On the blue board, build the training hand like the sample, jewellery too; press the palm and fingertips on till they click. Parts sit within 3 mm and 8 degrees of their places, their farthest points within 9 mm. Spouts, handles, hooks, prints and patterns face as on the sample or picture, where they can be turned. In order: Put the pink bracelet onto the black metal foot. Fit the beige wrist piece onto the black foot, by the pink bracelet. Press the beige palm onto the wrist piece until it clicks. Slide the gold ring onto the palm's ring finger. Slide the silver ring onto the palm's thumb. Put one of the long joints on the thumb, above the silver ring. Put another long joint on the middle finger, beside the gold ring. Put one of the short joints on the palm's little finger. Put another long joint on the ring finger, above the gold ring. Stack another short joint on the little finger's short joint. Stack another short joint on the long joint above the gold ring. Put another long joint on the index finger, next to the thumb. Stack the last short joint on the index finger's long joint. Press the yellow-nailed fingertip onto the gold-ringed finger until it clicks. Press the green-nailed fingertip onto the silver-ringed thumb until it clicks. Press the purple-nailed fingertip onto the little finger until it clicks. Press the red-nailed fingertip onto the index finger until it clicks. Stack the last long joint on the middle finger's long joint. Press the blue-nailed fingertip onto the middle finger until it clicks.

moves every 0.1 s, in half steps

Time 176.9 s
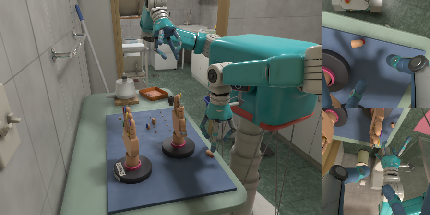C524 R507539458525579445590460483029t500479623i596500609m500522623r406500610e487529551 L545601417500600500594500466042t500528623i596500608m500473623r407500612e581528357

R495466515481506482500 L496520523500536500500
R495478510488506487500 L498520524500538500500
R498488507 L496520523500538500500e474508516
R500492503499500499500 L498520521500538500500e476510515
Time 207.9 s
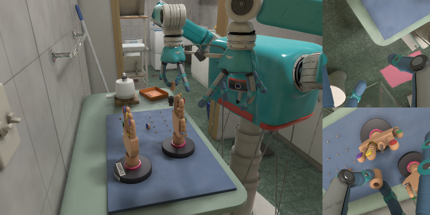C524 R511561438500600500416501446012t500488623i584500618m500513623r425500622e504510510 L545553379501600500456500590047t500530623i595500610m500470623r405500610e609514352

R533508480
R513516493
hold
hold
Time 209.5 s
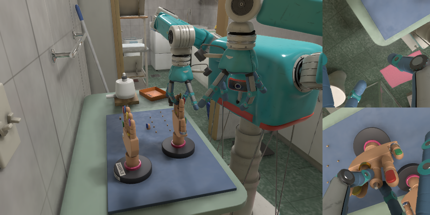C524 R515576435500600498417499445014t500487623i584500618m500514623r425500622e503516507 L544553379501600500456500590047t500530623i595500610m500470623r405500610e609515352

Rt500497500m500503500
Rt500496500m500504500
Rt500494500i506500496m500506500r490500495
Rt500495500i509500494r486500492
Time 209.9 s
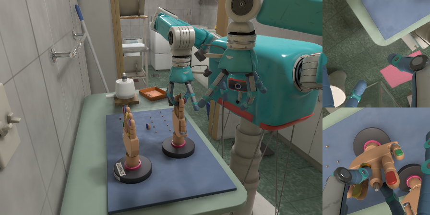C524 R516576435500600498417499445022t500482623i585500617m500518623r423500621e503516507 L544553379501600500456500590047t500530623i595500610m500470623r405500610e609515352

Rm500504500r488500493
Ri506500495r490500493
R501492501t500499500i506500495r492500494
R501478501r494500495
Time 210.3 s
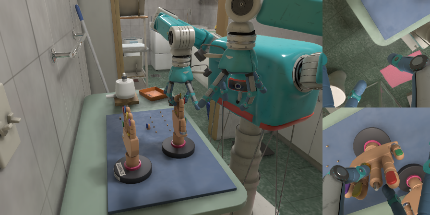C524 R515576435500600498417499445029t500479623i593500612m500522623r409500612e503516507 L544553379501600500456500590047t500530623i595500610m500470623r405500610e609515352

R501460504i503500497r496500497
R501436516500498500500r497500498
R499436537500492500500i501500499e498464535
R492474571501482501500e477476563
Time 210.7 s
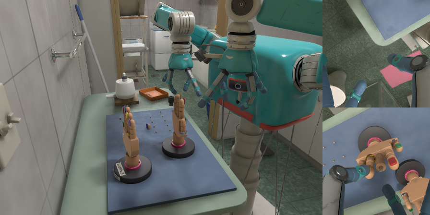C524 R515565439500600498418499443030t500478623i595500609m500522623r404500609e503510512 L545553379501600500456500590047t500530623i595500610m500470623r405500610e609514352

R483516593501478501500t500497500m500502500e459500582
R473544594501476499500e455520584
R465558582501476499500t500498500m500502500e459530577
R458566572501476499500
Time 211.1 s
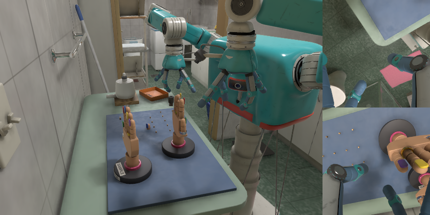C524 R509573458500600499430499429034t500476623i596500608m500523623r404500609e494513530 L544553379501600500456500590047t500530623i595500610m500470623r405500610e609514352

R451568565503478500500
R443570556501480501500
R438572548500480500500
R435576542500480500500
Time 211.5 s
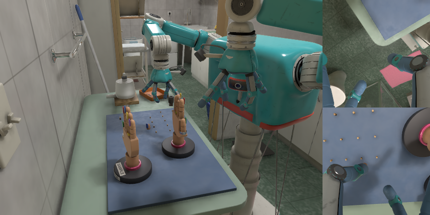C524 R497589471500600500442500418035t500476623i596500608m500524623r404500609e488523542 L545553379501600500456500590047t500530623i595500610m500470623r405500610e609514352

R437576535500482500500e486546529
R444576522500486500500e490542515
R457568516501490501500
R476552509501494501500
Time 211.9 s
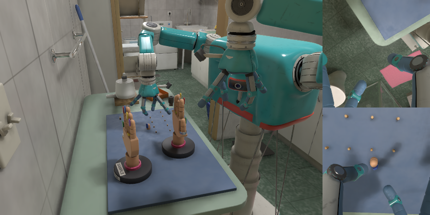C524 R485606477500600500452500412035t500476623i596500608m500524623r404500609e486533547 L544553379501600500456500590047t500530623i595500610m500470623r405500610e609514352

R491530503
R500510500
hold
R501498501
hold
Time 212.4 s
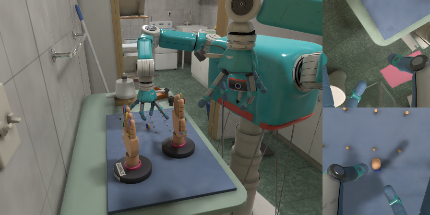C524 R483611477500600500453500412035t500476623i596500608m500524623r404500609e485536546 L545553379501600500456500590047t500530623i595500610m500470623r405500610e609514352

R501502501t500502499m500497499
R503514500499504499500t500508497i498500502m500488496r501500501
R503526500499506499500t500503499i499500500m500496499r500500499
R500538500500506500500t500508497i498500502m500488495r501500501
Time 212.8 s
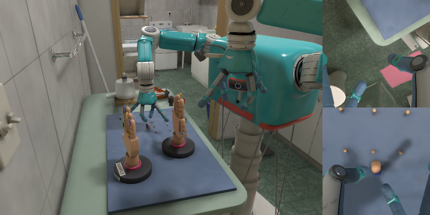C524 R484614478501600500451500413023t500481622i596500609m500517621r405500609e485538546 L545553379501600500456500590047t500530623i595500610m500470623r405500610e609514352

R500540500t500501502i500500499m500499502r499500499
R503532500t500501502
R501520501t500501502m500501503
R501510501t500504501m500497501
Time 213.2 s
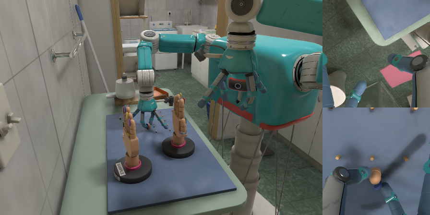C524 R484622478500600500449500414020t500483623i593500611m500516623r405500610e484542545 L544553379501600500456500590047t500530623i595500610m500470623r405500610e609514352

Rt500505500m500495500
Rt500505500m500495500
Rt500506497i503500497m500491496r499500499
Rt500513492i501500499m500481488r501500501
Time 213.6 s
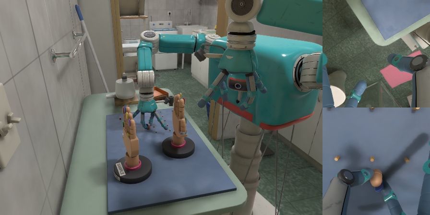C524 R484622478500600500449500414014t500486624i592500612m500514624r405500610e484543545 L545553379501600500456500590047t500530623i595500610m500470623r405500610e609514352

Rt500519487i498500501m500472479r504500503
Rt500519487i496500503r506500505
Rt500520488i496500503m500473481r506500504
R501492499i498500502r505500504
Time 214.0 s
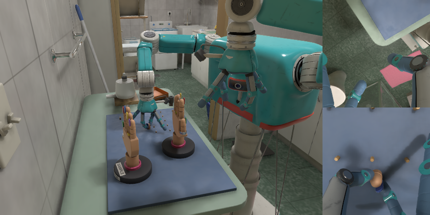C524 R484622478500600500449500414011t500487623i586500617m500512623r411500614e484543545 L545553379501600500456500590047t500530623i595500610m500470623r405500610e609514352

R502480496500496500500i499500501r505500504
R502468490500488500500r506500504
R502456482500476500500r503500502e503476486
R504450472500468500500e505470479
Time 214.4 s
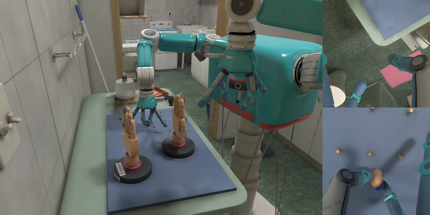C524 R484616475500600500458500409011t500487623i585500617m500512623r416500618e485539544 L544553379501600500456500590047t500530623i595500610m500470623r405500610e609514352

R504450469500464500500r501500500
R504452469500462500500t500517489i499500500m500475483
R505454468499462501500t500512494m500483490r502500501
R509456469500462500500t500508496m500488494r504500502
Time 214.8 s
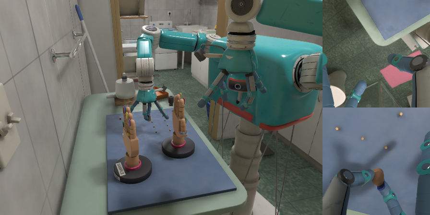C524 R484606468500600500485500401011t500488623i583500619m500511622r418500619e486535538 L544553379501600500456500590047t500530623i595500610m500470623r405500610e609515352

R508458471500462500500r505500502
R509460472500462500500t500509495
R509460475500462500500r503500501
R511458473500462500500
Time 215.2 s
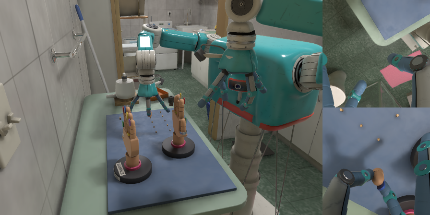C524 R486598462500600500514500401011t500487623i580500620m500512623r423500621e487532533 L544553379501600500456500590047t500530623i595500610m500470623r405500610e609515352

R511460473500462500500
R514462474499462501500e509482475
R513462476499462501500
R515462475500462500500
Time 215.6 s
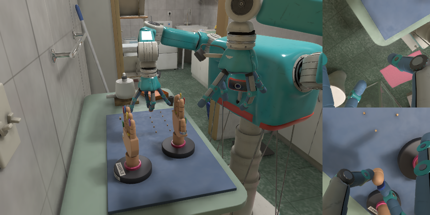C524 R488590456500600500542500409011t500487623i580500620m500512623r423500621e489529528 L544553379501600500456500590047t500530623i595500610m500470623r405500610e609514352

R516462476500462500500
R518464478500462500500
R516464479500462500500
R519462479500462500500
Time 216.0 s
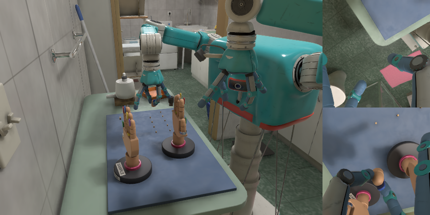C524 R491582450500600500567500426011t500487623i580500620m500512623r423500621e491527523 L544553379501600500456500590047t500530623i595500610m500470623r405500610e609514352

R519462479500462500500
R520466481500462500500
R522466482500462500500e513482482
R523466481499462501500
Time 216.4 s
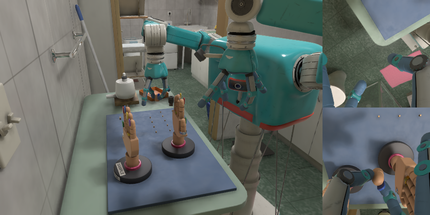C524 R496575446500600500586500448011t500487623i580500620m500512623r423500621e494524518 L544553379501600500456500590047t500530623i595500610m500470623r405500610e609514352

R525466482499464501500
R524466485500464500500
R524468485500462500500
R526470484500462500500
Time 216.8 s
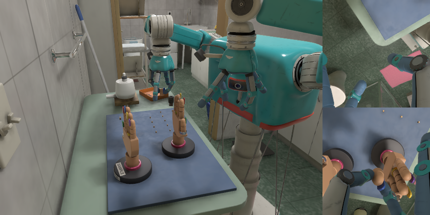C524 R500568442500600500597500475011t500487623i580500620m500512623r423500621e496522514 L544553379501600500456500590047t500530623i595500610m500470623r405500610e609514352

R527470485500462500500
R529472487500462500500
R529474487500462500500
R530478488500462500500e515488483
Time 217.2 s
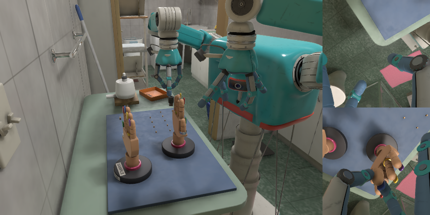C524 R506562439500600500600500504011t500487623i580500620m500512623r423500621e499520510 L544553379501600500456500590047t500530623i595500610m500470623r405500610e609514352

R531480490500462500500
R531488490500462500500
R530498491500466500500
R526510492500472500500
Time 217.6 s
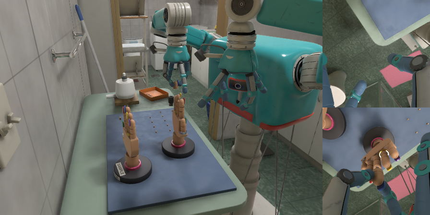C524 R513560436500600500595500532011t500487623i580500620m500512623r423500621e502519506 L545553379501600500456500590047t500530623i595500610m500470623r405500610e609514352

R519520496500480500500
R510520499
R504512502500498500500
hold
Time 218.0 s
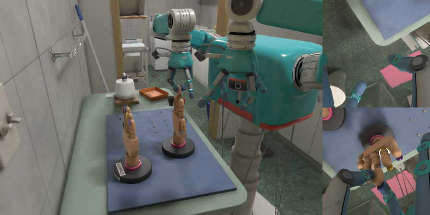C524 R515564435500600501592500540011t500487623i580500620m500512623r423500621e502521505 L544553379501600500456500590047t500530623i595500610m500470623r405500610e609514352

hold
R501500499497496500500
R503506497497492500500
R506512497499492499500
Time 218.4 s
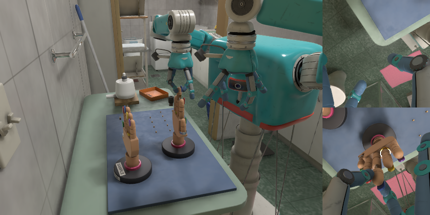C524 R515565435500600499590500543011t500487623i580500620m500512623r423500621e501522506 L544553379501600500456500590047t500530623i595500610m500470623r405500610e609514352

R506514497499494499500
R503514500
R501512501
R500510500
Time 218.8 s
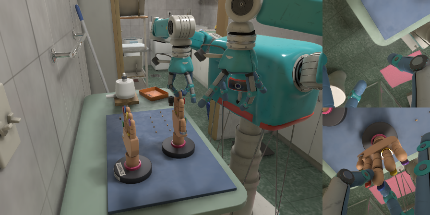C524 R516569435501600499589500546011t500487623i580500620m500512623r423500621e500524506 L544553379501600500456500590047t500530623i595500610m500470623r405500610e609514352

R501512499
R501514501t500511494m500484491r501500501e499502501
R499514501t500513493m500482489
R499512501t500514492m500479487
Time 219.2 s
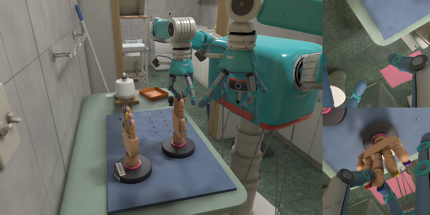C524 R516570434501600498589500546011t500488622i580500620m500512622r424500622e500524506 L545553379501600500456500590047t500530623i595500610m500470623r405500610e609514352

Rt500516491m500477485
Rt500518489m500475483
Rm500474482
R498508504
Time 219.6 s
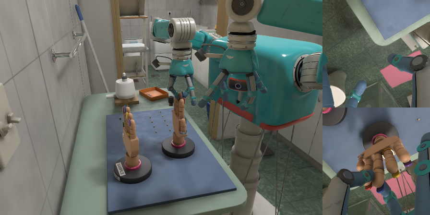C524 R516570434501600498589500546010t500488622i580500620m500511622r424500622e500525506 L545553379501600500456500590047t500530623i595500610m500470623r405500610e609514352

R497504506
R497500508
R497496508
R497492508
